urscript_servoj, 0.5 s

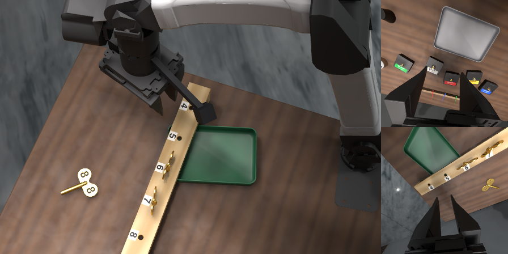R joints 2 20 82 77 91 29, 386 -273 917, 1 -2 -100, 46 89 -1, 28. L joints 0 28 72 83 87 -4, 399 296 910, -6 -4 -100, 6 100 -5, 75. Camera 268 144 1795, 8 -40 -91, -98 -19 0
servoj([0.0289, 0.3469, 1.4300, 1.3517, 1.5942, 0.5111]) # right
rq_move(158) # right
servoj([-0.0020, 0.4968, 1.2586, 1.4488, 1.5269, -0.0695]) # left
rq_move(0) # left

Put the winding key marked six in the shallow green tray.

servoj([0.0528, 0.2817, 1.5112, 1.3374, 1.5954, 0.8928]) # right
